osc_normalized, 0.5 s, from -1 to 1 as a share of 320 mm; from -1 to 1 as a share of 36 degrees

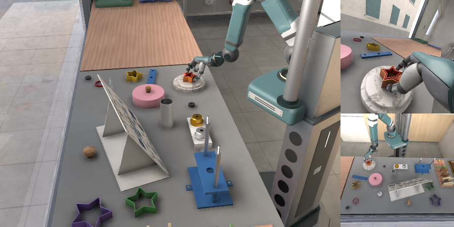R 483 219 53, 22 46 -86, 98 -6 21, 32, tips 15 14 124, 15 79 125, 7 44 74. Base. Camera -717 1144 873, 68 -45 -57, -56 -83 -1

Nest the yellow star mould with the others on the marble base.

[0.080, 0.081, 0.129, -0.123, -0.055, 0.135, 0.18, 0.002, -0.017, -0.001, 0.000, 0.015, 0.000, 0.000, 0.000, 0.000, 0.000, 0.000, 0.000]
